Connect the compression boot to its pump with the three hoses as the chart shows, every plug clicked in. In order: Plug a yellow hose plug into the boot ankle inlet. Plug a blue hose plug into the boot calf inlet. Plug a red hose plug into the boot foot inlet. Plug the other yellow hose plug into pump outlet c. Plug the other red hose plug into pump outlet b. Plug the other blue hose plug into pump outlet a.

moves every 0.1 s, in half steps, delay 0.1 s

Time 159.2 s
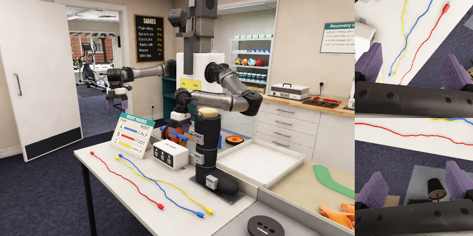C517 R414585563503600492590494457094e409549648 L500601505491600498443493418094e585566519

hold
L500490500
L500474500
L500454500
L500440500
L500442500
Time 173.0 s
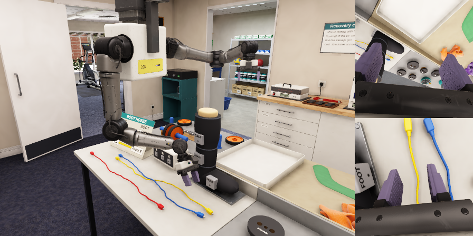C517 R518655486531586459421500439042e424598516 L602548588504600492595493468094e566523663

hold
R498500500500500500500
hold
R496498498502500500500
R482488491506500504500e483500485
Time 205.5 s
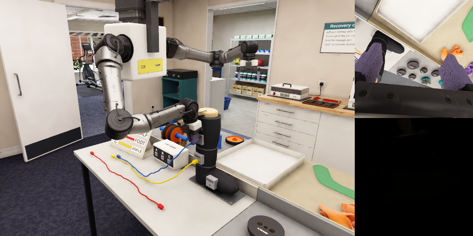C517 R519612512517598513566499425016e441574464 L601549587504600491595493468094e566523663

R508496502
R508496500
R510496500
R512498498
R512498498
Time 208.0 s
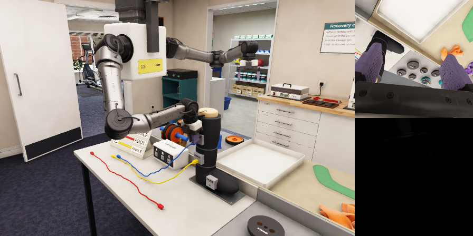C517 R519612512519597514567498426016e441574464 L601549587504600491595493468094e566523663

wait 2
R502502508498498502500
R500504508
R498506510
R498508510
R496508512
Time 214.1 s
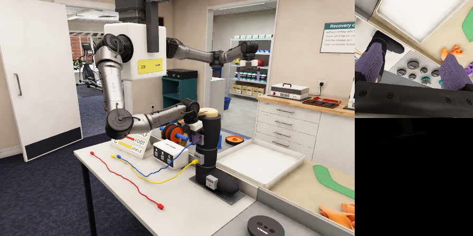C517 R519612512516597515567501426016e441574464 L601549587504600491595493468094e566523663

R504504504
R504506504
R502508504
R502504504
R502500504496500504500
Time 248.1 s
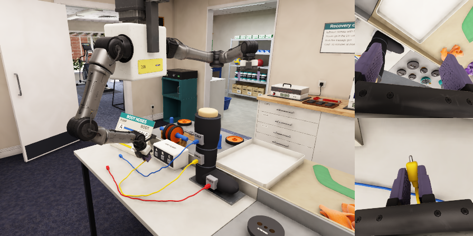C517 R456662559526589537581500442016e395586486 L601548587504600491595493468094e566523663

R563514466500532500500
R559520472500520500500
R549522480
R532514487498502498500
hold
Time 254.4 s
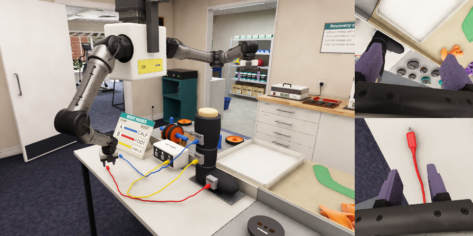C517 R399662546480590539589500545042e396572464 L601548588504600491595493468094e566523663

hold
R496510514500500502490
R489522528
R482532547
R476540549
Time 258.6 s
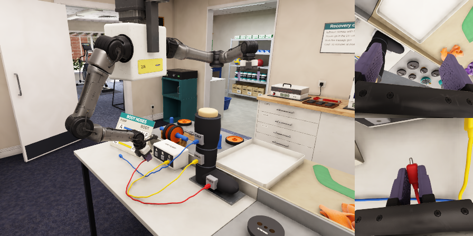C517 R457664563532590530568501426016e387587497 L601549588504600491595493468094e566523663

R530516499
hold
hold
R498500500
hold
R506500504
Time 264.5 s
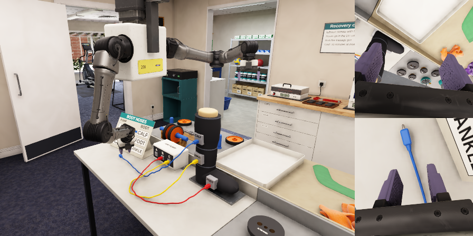C517 R413662586476590537584500554042e410592494 L601548588504600491595493468094e566523663

hold
hold
R490510512500500500490
R481520527500498500500
R471530541502496500500
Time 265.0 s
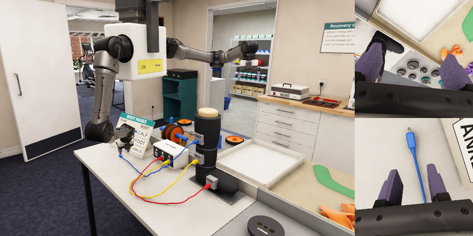C517 R411663587474590536582500557042e410593495 L602548587504600491595493468094e566523663

R469538545
R473544539500498500500
R479544529
R490538512
R494526504
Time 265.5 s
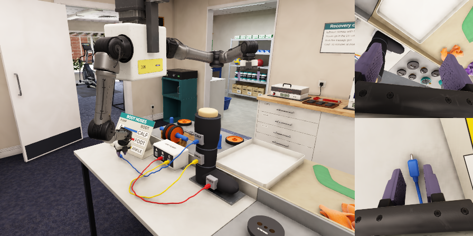C517 R404673597473589536580500559032e409596508 L601548588504600491595493468094e566523663

R498512502
R500504500
hold
R502500500500500498468
R500500500
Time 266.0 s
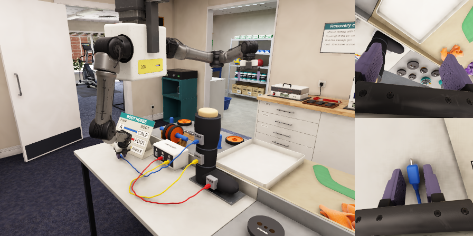C517 R404677598473589536580500559032e409596510 L601548587504600491595493468094e566523663

R498500500500500500500
hold
hold
hold
hold
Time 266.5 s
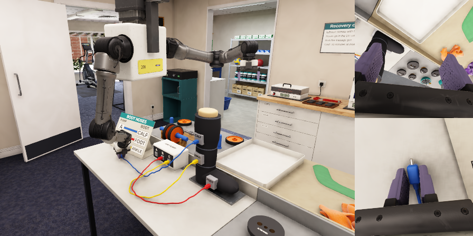C517 R404677598474590536580500559017e409596510 L601548588504600491595493468094e566523663

hold
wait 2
R502480500500504500500
R504460500500510500500
R508452496500522500500
R516458493500534500500
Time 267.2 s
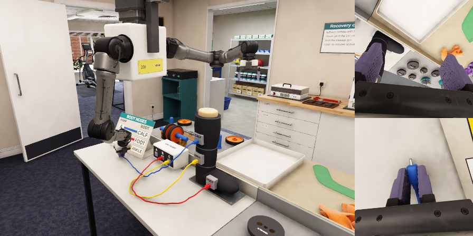C517 R404673598475590537582500557016e407596508 L602548588504600491595493468094e566523663

R526466489500538500500
R534476485500540500500
R539486481500540500500
R541492479500540500500
R543496477500538500500
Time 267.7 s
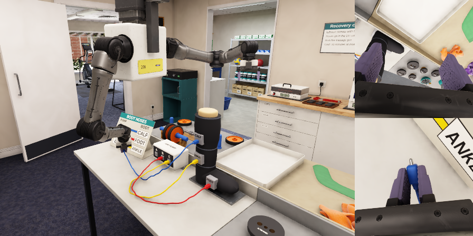C517 R411665595488589543596500527016e397592502 L601548588504600491595493468094e566523663

R543496477500538498500
R541496477500540498500
R541494479500540500500
R543494477500540500500
R545496476500540500500
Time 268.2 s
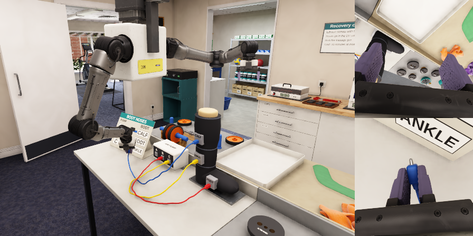C517 R422663589504589545600500491016e390589499 L601549587504600491595493468094e566523663

R541498477500538500500
R543498477500538500500
R543498477500540498500
R543498479500540498500e481494517
R543502481498540500500
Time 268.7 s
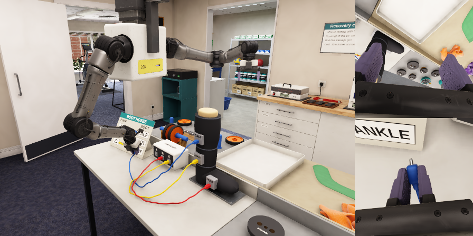C517 R434663582519589541590500457016e384587502 L602548587504600491595493468094e566523663

R545504478498538500500
R543508481500538500500
R543512481500536500500
R544518489500526500500
R542520493
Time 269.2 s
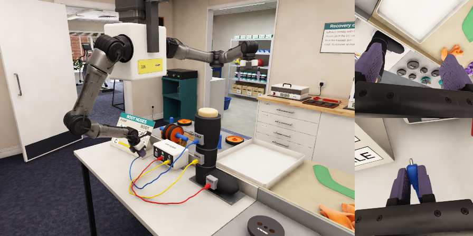C517 R445664577532589532570500429016e381587509 L601549587504600491595493468094e566523663

R526516495500504500500
R510506496
hold
hold
hold
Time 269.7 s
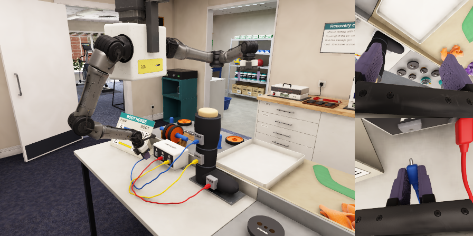C517 R451667576533589530566500425016e383589511 L601548588504600491595493468094e566523663

hold
R514498506
R526496509498498500500
R533496515
R525498517
R521498515
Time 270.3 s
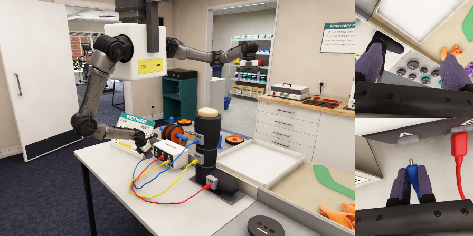C517 R455667578533590529567500426016e387590513 L602548588504600491595493468094e566523663

R516498513
R514500512
R512500514
R514498514
R517496517
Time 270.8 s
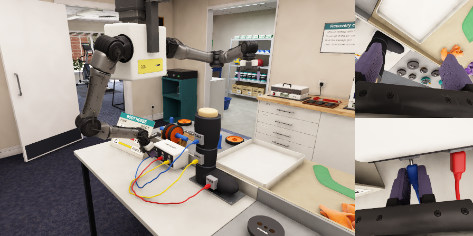C517 R459667581533590529567500425016e390592516 L601549587504600491595493468094e566523663

R519496519
R521496521
R521496521
hold
hold
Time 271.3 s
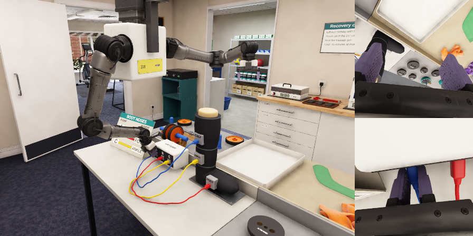C517 R461666582532591528567500425016e392593518 L601549587504600491595493468094e566523663

R506498506502500498500
R498498500500500500500
R498500498
R498500498
hold
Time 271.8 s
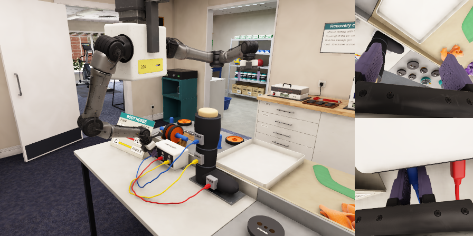C517 R461666582531591527566500425016e391593518 L602548588504600491595493468094e566523663

hold
R498500498500498500511
hold
hold
hold
hold
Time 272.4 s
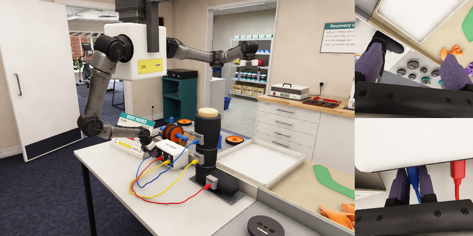C517 R460667582531591528567500426023e391593517 L601548588504600491595493468094e566523663

hold
R498488498500500500505
R492468492
R481446485500500500504
R471430475
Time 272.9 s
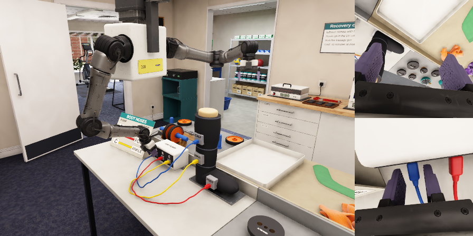C517 R460664581531591528567500426032e390592516 L602548588504600491595493468094e566523663

R461422465500500498524
R453424458e446466444
R450428456502500498500
R450432456
R457440461502500498500
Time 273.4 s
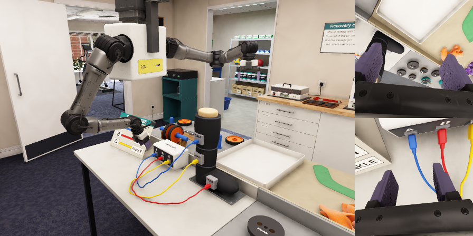C517 R449644572532590528567499426060e377584504 L601549587504600491595493468094e566523663

R465452469502500498500
R479470481
R492486492
hold
hold
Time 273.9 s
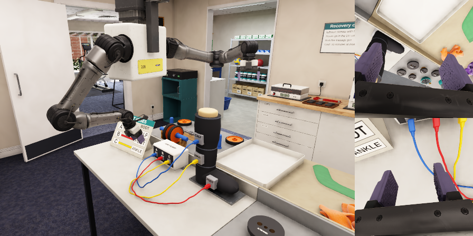C517 R442634565533590530567500426060e369577495 L601549587504600491595493468094e566523663

hold
hold
hold
hold
hold
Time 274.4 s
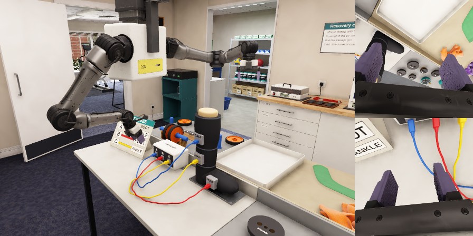C517 R442634565533590530567499426060e369577496 L601548588504600491595493468094e566523663

hold
hold
hold
hold
hold
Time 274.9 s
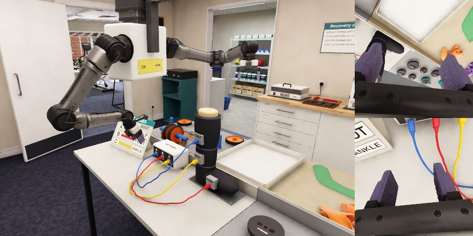C517 R442634565533590530567499426060e369577496 L601548588504600491595493468094e566523663

done
